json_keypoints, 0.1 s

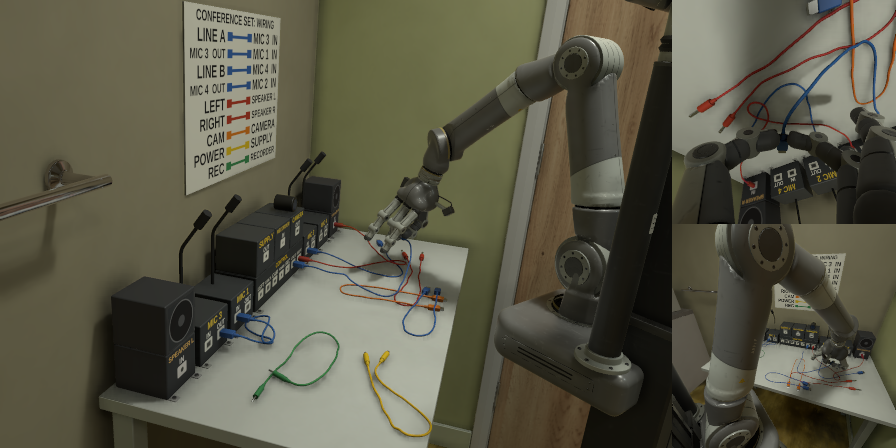R 569 35 95, 26 17 -95, -15 98 14, 8, tips 0 -17 158, 30 95 176, 0 14 160, -30 95 176. Camera -430 1059 574, 74 -60 -30, -61 -79 7
{"arm": {"points": [537.4, 13.6, 209.1, 571.0, 20.7, 93.3, 566.8, 48.3, 97.2], "thumb": [0.0, -17.4, 158.2], "index": [30.3, 95.1, 175.8], "middle": [0.0, 14.0, 160.1], "ring": [-30.3, 95.1, 176.2]}}

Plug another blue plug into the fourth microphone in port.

{"arm": {"points": [583.3, 19.5, 198.0, 617.1, 36.7, 83.7, 611.2, 55.6, 86.5], "thumb": [0.0, -4.7, 149.9], "index": [30.3, 95.8, 175.4], "middle": [0.0, -5.6, 147.6], "ring": [-30.3, 94.8, 176.3]}}
